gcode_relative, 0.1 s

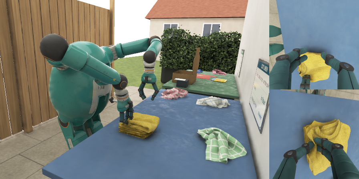R 390 -147 890, 1 34 -94, -1 94 34, 0, tips 0 -8 145, 12 8 146, -12 8 146. L 420 44 973, 2 1 -100, 100 -1 2, 36, tips 0 27 145, 12 -26 147, -12 -26 147. Base. Camera 800 -910 1290, -43 87 -26, 89 45 4

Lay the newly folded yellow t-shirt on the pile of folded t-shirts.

T1 G91 G1 X-0.1 Y-1.4 Z0.9 A0.0 B0.0 C0.0 S26.3
T1 M100 (thumb) 0.0 -2.0 -0.3
T1 M100 (index) 0.0 2.0 -0.2
T1 M100 (middle) 0.0 2.1 -0.3
T2 G91 G1 X0.0 Y0.0 Z0.0 A0.0 B0.0 C0.0 S35.7
